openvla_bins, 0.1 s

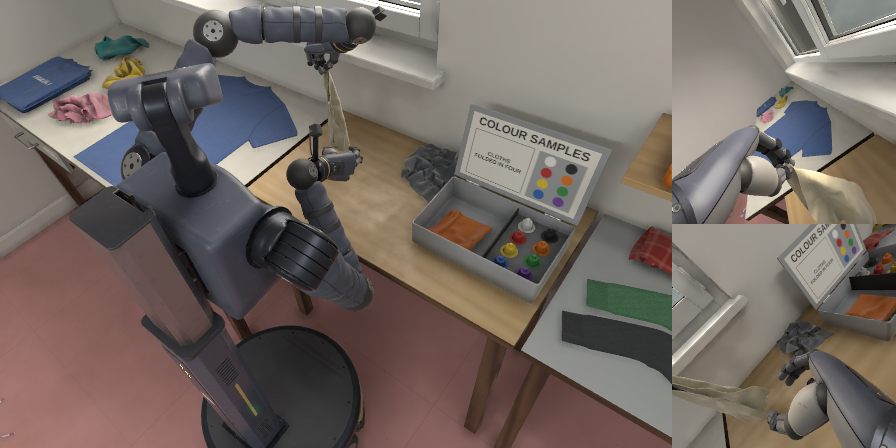R 11 -199 1277, -8 -42 90, 98 11 14, 44, tips 15 17 124, 24 77 126, 6 76 125, -10 40 66, -21 39 59. L -30 -405 1236, -7 52 85, 75 60 -30, 0, tips 18 -49 121, 24 -56 125, 7 -50 123, -10 -43 56, -22 -42 51. Base. Camera 1006, -11 -66 -75

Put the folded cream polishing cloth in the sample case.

129 127 129 128 128 128 117 128 128 128 128 128 128 128 128 128 128 128 128 128 128 128 128 128 128 128 128 128 0 128 128 128 128 128 128 128 128 128 128 128 128 128 128 128 128 128 128
